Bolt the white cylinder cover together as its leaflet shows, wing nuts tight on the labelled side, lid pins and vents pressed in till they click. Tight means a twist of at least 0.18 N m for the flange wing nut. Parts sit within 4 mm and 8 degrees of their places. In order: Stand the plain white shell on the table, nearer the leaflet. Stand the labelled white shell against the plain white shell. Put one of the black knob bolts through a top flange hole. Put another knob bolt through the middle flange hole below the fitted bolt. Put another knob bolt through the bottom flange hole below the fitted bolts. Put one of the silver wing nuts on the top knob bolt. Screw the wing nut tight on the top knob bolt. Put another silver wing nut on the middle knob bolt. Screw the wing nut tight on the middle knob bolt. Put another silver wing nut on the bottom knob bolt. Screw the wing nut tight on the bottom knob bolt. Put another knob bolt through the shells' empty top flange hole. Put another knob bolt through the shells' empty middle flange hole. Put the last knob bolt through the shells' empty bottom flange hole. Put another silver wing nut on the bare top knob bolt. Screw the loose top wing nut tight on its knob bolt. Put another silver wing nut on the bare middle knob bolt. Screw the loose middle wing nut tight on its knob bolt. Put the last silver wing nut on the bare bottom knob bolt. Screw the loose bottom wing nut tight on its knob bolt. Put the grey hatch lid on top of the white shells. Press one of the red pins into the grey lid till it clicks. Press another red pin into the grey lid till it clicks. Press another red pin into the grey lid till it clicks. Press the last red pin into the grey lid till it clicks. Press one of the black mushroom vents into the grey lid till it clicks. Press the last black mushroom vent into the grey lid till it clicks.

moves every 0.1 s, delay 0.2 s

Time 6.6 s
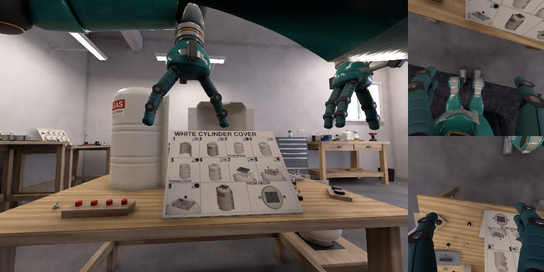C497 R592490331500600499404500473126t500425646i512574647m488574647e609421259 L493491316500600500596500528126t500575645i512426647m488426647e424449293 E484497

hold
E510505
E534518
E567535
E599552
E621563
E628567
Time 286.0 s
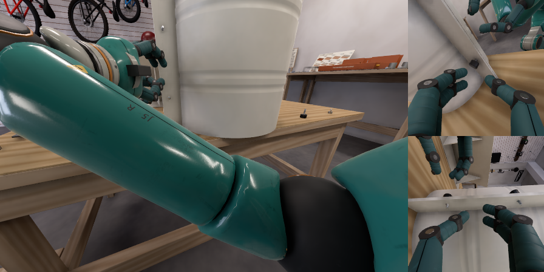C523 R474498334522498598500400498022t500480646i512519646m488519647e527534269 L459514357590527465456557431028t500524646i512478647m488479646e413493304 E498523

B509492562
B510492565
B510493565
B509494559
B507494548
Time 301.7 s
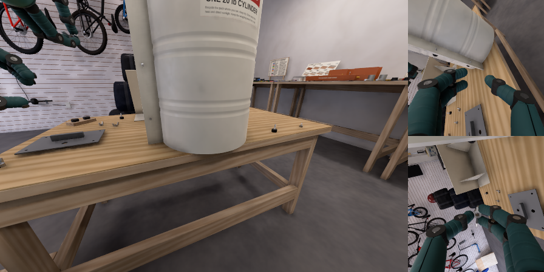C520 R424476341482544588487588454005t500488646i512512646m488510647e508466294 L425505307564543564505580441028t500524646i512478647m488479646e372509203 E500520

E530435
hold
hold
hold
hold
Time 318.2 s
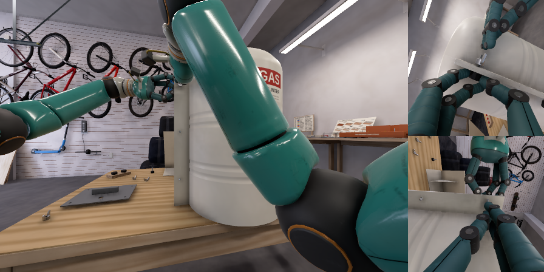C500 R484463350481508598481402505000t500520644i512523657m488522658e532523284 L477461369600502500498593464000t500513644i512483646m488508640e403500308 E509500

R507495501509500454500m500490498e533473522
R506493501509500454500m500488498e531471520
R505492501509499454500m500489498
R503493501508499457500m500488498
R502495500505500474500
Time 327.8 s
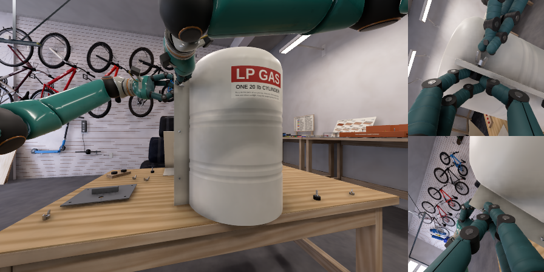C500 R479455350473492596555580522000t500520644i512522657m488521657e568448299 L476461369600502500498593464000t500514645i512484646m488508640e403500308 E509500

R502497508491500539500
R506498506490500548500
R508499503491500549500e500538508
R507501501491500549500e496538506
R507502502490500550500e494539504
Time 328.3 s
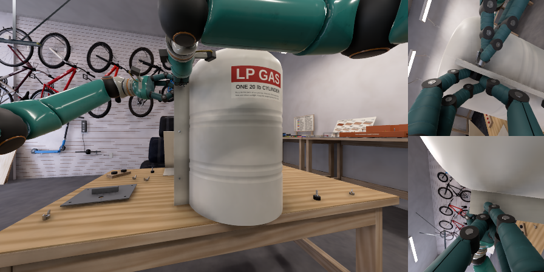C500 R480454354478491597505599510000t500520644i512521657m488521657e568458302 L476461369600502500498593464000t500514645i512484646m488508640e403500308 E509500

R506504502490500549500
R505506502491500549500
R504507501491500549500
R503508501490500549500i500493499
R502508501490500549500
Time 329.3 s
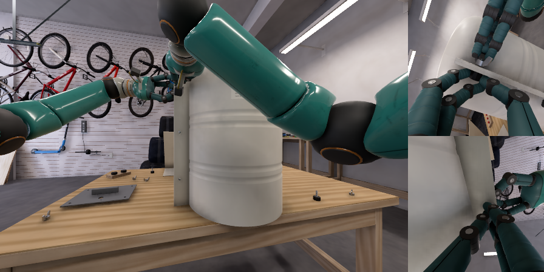C500 R486460355488502599404474489000t500520644i512520657m488521657e554501300 L476462369600502500498593464000t500514645i512484646m488508640e403500308 E509500

R493506499490500549500
R492505499490500549500e470524479
R492504499490500549500e469520478
R492502499491501546500e469517477
R494501499495501528500
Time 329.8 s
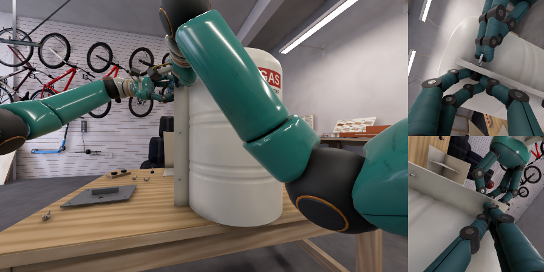C500 R483463355482509598465406502000t500520644i512520657m488522657e538518290 L476462369600502500498593464000t500514645i512484646m488508640e403500308 E509500

R497500500498500510500
Ri500494499
hold
R500499500501500496500
R503499498505500479500i500493499
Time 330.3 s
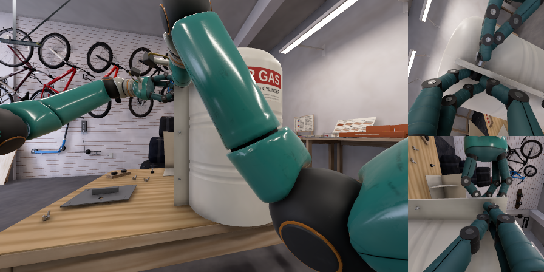C500 R482464354479509597499400509000t500520644i512521657m488522657e530522283 L476462369600502500498593464000t500514645i512484646m488508640e403500308 E509500

R506497495509500460500
R508495493510500452500
R508495493510500451500e533476524
R506494496509500451500
R505493499509500452500
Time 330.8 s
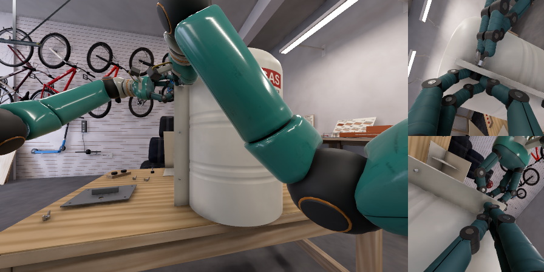C500 R485462352484507599443418497000t500520644i512522657m488522657e539518290 L476461369600502500498593464000t500514645i512484646m488508640e403500308 E509500

R503492500510500452500
R502492500510500452500
R500492500509500451500e525461513
R499492500509500452500e522460510
R497492499509500452500e521459508
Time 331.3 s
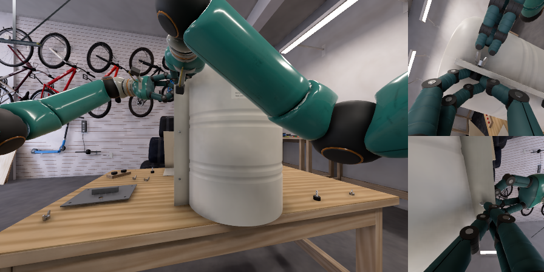C500 R486459351488499599401498488000t500520644i512522657m488522657e555501300 L476461369600502500498593464000t500514645i512484646m488508640e403500308 E509500

R496493499509499451500
R495494499509500452500
R494495498510500451500
R494496498510500452500
R493497498509500452500
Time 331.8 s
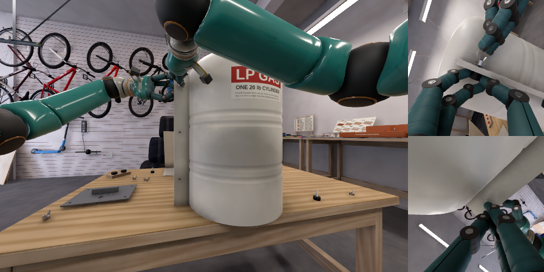C500 R484455351485492599440580497000t500520644i512522657m488522657e565478304 L476461369600502500498593464000t500514645i512484646m488508640e403500308 E509500

R492499498509500452500
R492500498510500451500e503458492
R494501499510500451500
R494502499508500455500
R496502503505500472500
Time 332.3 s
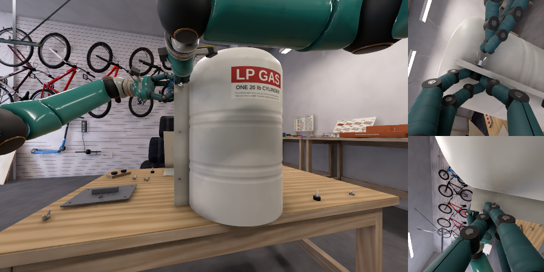C500 R480454350476490597528595517000t500520644i512522657m488522657e568456301 L476461369600502500498593464000t500514645i512484646m488508640e403500308 E509500

R497500507501500494500
R500499509495500520500
R503498508491499540500
R506498506490499547500
R507498503491500548500
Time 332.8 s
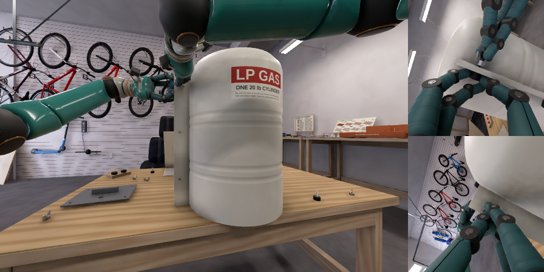C500 R479455353475492597539590518000t500520644i512522657m488522657e568450300 L476461369600502500498593464000t500514645i512484646m488508640e403500308 E509500

R507501501491500549500e495538506
R507503502490500549500e494538504
R506504502490500549500e490539502
R506505502490500549500
R505507502490500549500
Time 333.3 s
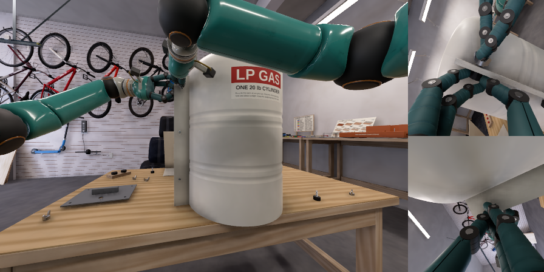C500 R483455354483492598451587498000t500520644i512521657m488522657e567471304 L476462369600502500498593464000t500514645i512484646m488508640e403500308 E509500

R503508501490501549500
R501508501490501549500
R500509501491500549500
R499509500491500549500e479536490
R497508500490500548500
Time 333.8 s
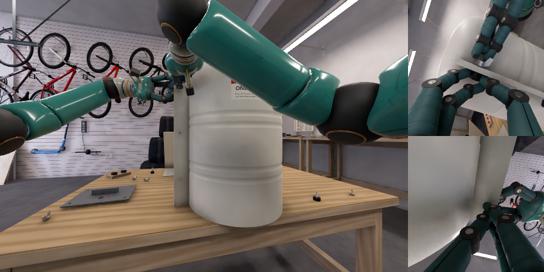C500 R485458355488499599401511488000t500520644i512520657m488522657e558494302 L476462369600502500498593464000t500514645i512484646m488508640e403500308 E509500

R496508500490500548500
R494507499490500548500
R493506499490500548500
R492505499490501549500e469524479
R491504498490501549500
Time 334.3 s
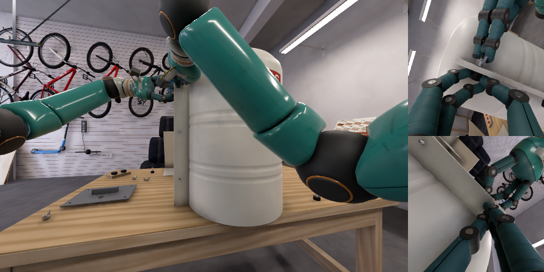C500 R484462355484507599433426495000t500520644i512520657m488522657e545512294 L476462369600502500498593464000t500514645i512484646m488508640e403500308 E509500

R492502499491500545500
R494501499495500529500
R497500500
R499499501500500501500
hold
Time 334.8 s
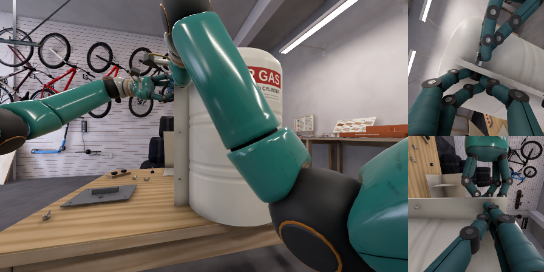C500 R482464354479509597499400509000t500520644i512521657m488522657e530522283 L477461369600502500498593464000t500514645i512484646m488508640e404500308 E509500

R499499500501500496500
R502499498504500479500
R506497495508500460500
R508495493510500452500e533480524
R508495493510500451500e534476524
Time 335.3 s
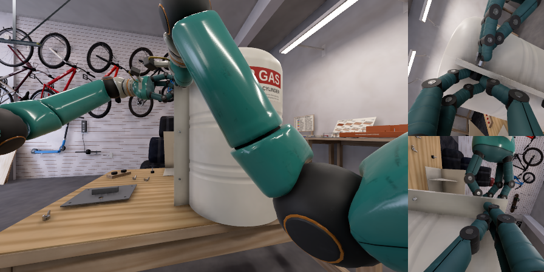C500 R482463354481509598477403504000t500520644i512521657m488522657e532521285 L476461369600502500498593464000t500514645i512484646m488509640e404500308 E509500

R506494496510500451500e531473522
R504493499510500451500e529470520
R503492500509500452500e527467517
R502492500509500452500e525466514
R500492499509499451500e524463512
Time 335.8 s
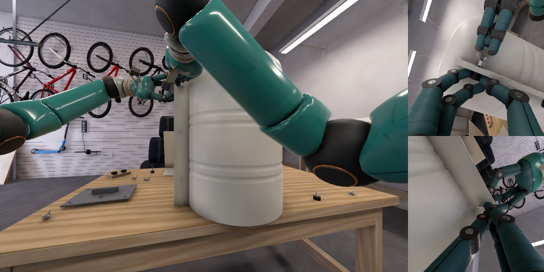C500 R486460352488503599408461490000t500520644i512521657m488522657e549508297 L476461369600502500498593464000t500514645i512484646m488509640e403500308 E509500

R499492499509499451500e522461510
R498492499510500452500e520459508
R496493500510500452500
R495494499509500451500
R494495498509500452500
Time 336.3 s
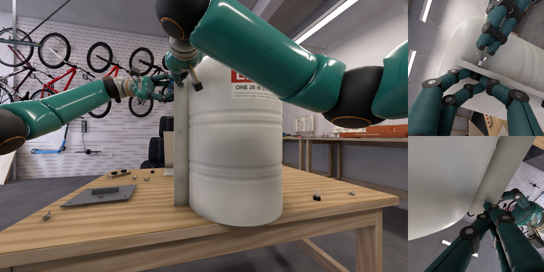C500 R485456351487494599415553492000t500520644i512521657m488522657e562487303 L476461369600502500498593464000t500514645i512484646m488509640e403500308 E509500

R493496498510500451500
R493497499510500451500
R493499498509500451500
R493500498509500452500
R493501498509500452500e501458490
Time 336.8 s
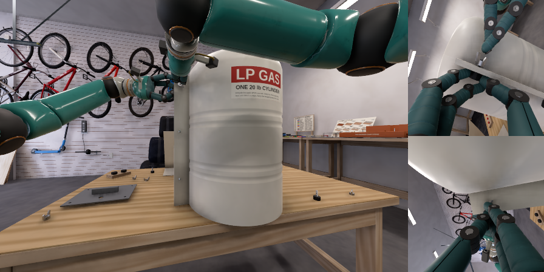C500 R482454351480490597492599508000t500520644i512521657m488522657e567465303 L476461369600502500498593464000t500514645i512484646m488509640e403500308 E509500

R494503499509500455500
R496502503505500472500
R497501507500500494500
R500498509496499520500
R503497508492499539500
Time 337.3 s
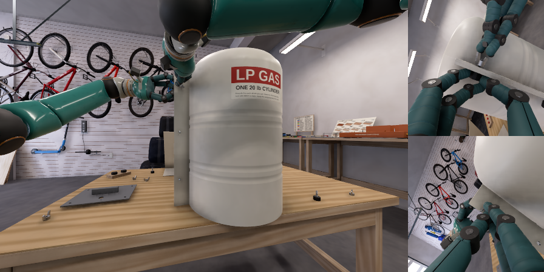C500 R479455351474493596558579522000t500520644i512521657m488522657e568447299 L476461369600502500498593464000t500514645i512484646m488509640e403500308 E509500

R506498506490500548500
R507498503490500549500
R507501502491500548500
R507503502491500549500
R506504502490500549500e490538502
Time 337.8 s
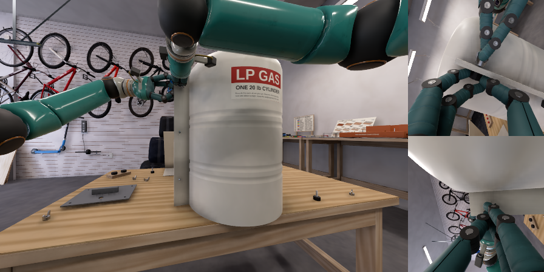C500 R481454354480491598486599506000t500520644i512521657m488522657e567463303 L476462369600502500498593464000t500514645i512484646m488509640e403500308 E509500

R505505502490500549500e489537500
R504506501491500549500
R503508501491500548500
R502509501490500549500
R500509501490500549500
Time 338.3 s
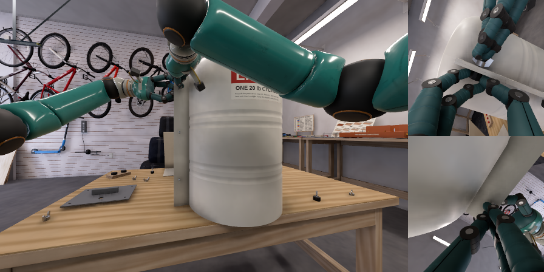C500 R485456355487496599413547490000t500520644i512520657m488522657e562484304 L476462369600502500498593464000t500514645i512484646m488509640e403500308 E509500

R498509500490500549500
R497509500490500548500e476533488
R495508500490500549500e474530486
R494507499490500549500
R493506499490500548500
